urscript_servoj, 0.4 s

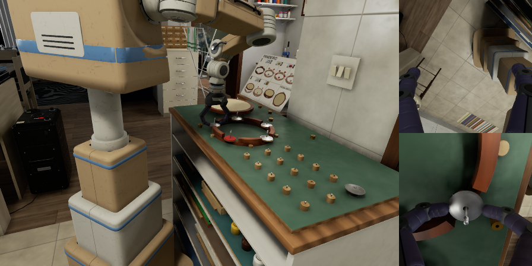R joints 79 32 -108 98 -67 -13 18, 351 -243 910, 0 0 -100, -74 68 0, 42, tips 0 -29 130, 0 29 130. L joints -10 146 23 126 -53 44 -111, 293 341 1243, 0 0 -100, 0 -100 0, 126, tips 0 75 146, 0 -74 147. Torso joints 642. Base. Camera -533 -633 1290, 81 43 -40, 47 -88 3
servoj([1.3783, 0.5587, -1.8881, 1.7184, -1.1744, -0.2304, 0.3125]) # right
rq_move(171) # right
set_thumb([0.000, -0.029, 0.130]) # right
set_index([0.000, 0.029, 0.130]) # right
servoj([-0.1677, 2.5558, 0.4021, 2.1935, -0.9186, 0.7750, -1.9402]) # left
rq_move(0) # left
set_thumb([0.000, 0.075, 0.146]) # left
set_index([0.000, -0.074, 0.147]) # left
set_torso([0.642])
set_base([0.000, 0.000, 0.0000])

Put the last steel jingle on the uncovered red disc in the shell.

servoj([1.3924, 0.5634, -1.8812, 1.7359, -1.1903, -0.2227, 0.3260]) # right
rq_move(163) # right
set_thumb([0.000, -0.031, 0.130]) # right
set_index([0.000, 0.031, 0.130]) # right
set_base([0.000, 0.000, 0.0002])
